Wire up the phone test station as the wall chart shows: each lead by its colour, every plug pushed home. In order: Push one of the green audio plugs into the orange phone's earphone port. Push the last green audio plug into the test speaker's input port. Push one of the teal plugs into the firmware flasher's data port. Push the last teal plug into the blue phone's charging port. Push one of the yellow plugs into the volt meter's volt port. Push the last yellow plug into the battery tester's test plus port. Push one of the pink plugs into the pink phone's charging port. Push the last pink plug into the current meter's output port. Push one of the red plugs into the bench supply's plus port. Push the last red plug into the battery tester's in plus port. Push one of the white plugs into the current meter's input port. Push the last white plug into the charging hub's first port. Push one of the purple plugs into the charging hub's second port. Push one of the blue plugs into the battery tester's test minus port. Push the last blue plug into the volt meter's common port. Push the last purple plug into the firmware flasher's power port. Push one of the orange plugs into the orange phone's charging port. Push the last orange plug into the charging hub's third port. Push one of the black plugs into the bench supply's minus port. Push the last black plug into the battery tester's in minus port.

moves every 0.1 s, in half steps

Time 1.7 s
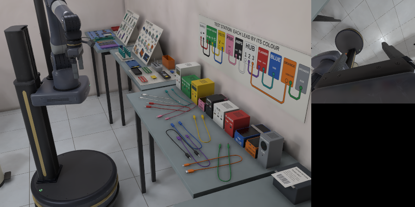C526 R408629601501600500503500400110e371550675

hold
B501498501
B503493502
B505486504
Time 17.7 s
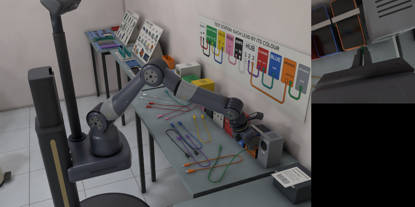C526 R596696534542590515533500406008e497612552

hold
hold
R497490499
R495474499
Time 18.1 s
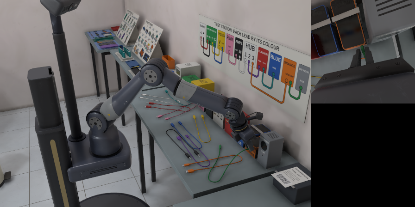C526 R595696534541590515533500406015e496612552

R483456503500498500500
R467442515500492500500
R455448527500476500500
R451468534500456500500
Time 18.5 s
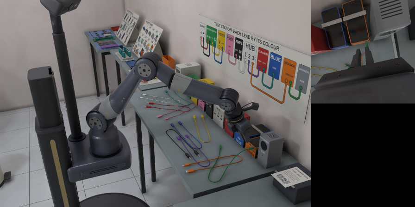C526 R589685537540590518541500409015e490605554

R451490534499444503500
R455498534499440503500
R458498535501436502503
R457498533499436503500
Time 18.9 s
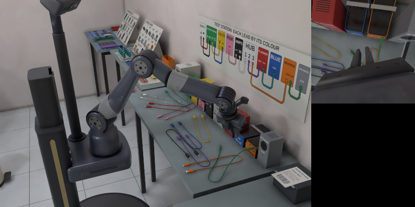C526 R580684544528590533576500436018e488604554

R457502533498440501500
R453508538500440500500
R456524536501454502500
R465546528499474503500
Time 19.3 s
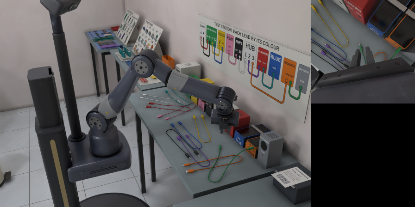C526 R570686552512591541596500472018e488603555

R476554519498488501500
R488542507
R496524500
hold
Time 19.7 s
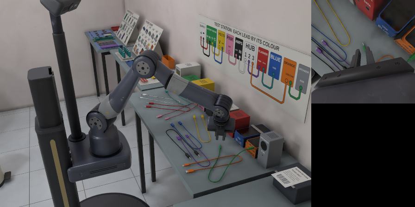C526 R567696554509591541597500477018e490604555

hold
hold
R498510501502502499500
R499522503502504499500
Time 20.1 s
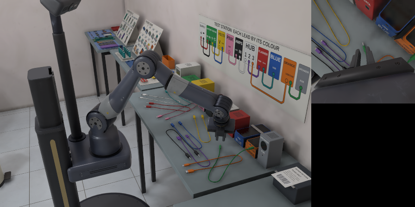C526 R567697554510591541597500476018e490605555

R499532503500506500500
R499536503500508500500
R499534503
R500530500
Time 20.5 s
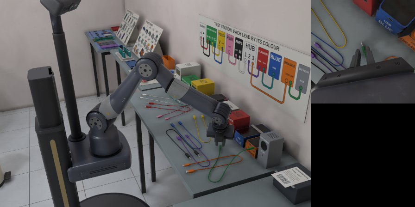C526 R568704554512590541596500472018e492607554

R498522501
R498510501
R498504501
hold
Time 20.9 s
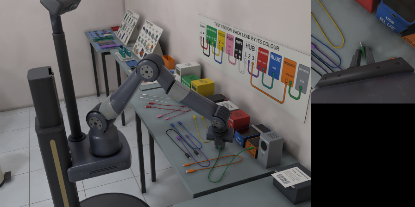C526 R568707555512590541596500472018e493608554

R497502499500500500482
hold
hold
hold
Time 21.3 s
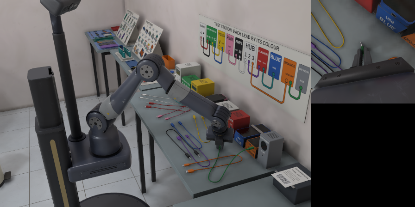C526 R568707554512590541596500472008e493608554

R498502501
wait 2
R498486501
R499466498
R500434493
R504418484500504500500
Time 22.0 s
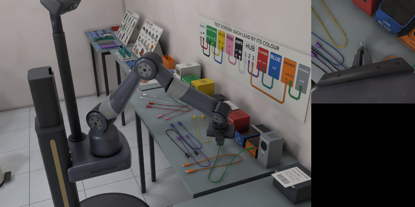C526 R568700554512590541596500472008e490605555

R516430460500516500500
R528460441500530500500
R533482434502542499500
R533494438502548499500
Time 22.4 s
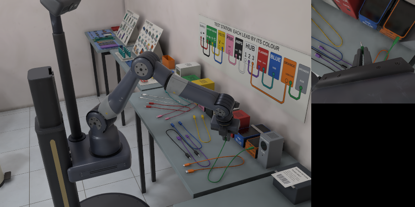C526 R573690543520590538588500453008e488605551

R530498440499552498500
R531496442499554498500
R529496443499552498500
R529498443499552498500
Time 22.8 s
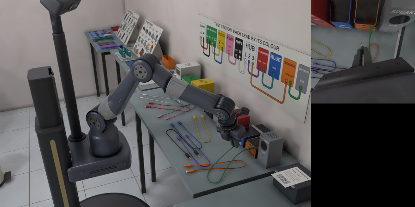C526 R580690530533590528564500423008e488606548

R534498440499550498500
R541504443500544500500
R550518459500532500500
R556528476499516498500
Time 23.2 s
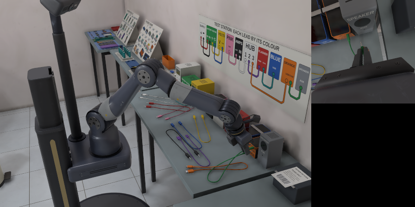C526 R589691518540590516536501407008e493611545

R545526494499506498500
R527518502
R510508505
hold
